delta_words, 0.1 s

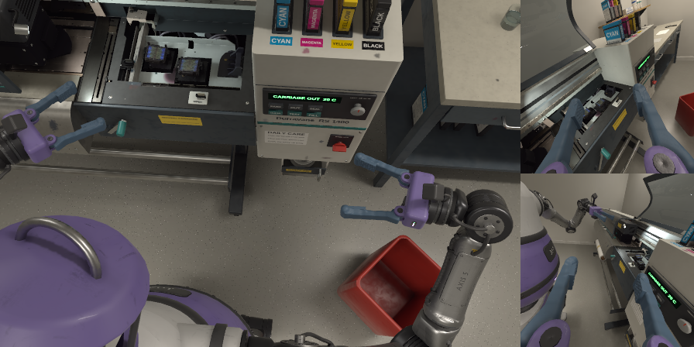R 155 685 222, -94 15 30, 32 11 94, 89. L -335 668 368, 73 22 65, 65 7 -75, 79. Camera 1873, -1 94 34, 100 2 0

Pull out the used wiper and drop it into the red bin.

R left 8 down 23 away 9 tipnear 2 cw 1 tipright 2 close 10 L left 5 down 26 away 37 tipnear 4 ccw 8 tipleft 1 close 7
